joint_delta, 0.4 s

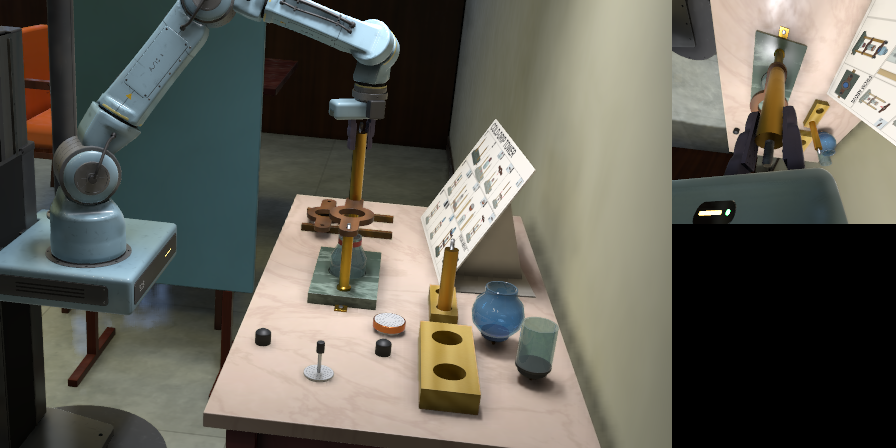R joints -30 30 -28 81 -11 86 38, 592 119 266, 0 0 -100, 88 47 0, 25. Torso joints 417. Camera 671 -1547 702, -7 94 -35, 99 10 7

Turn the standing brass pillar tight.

R417533333505583530951475
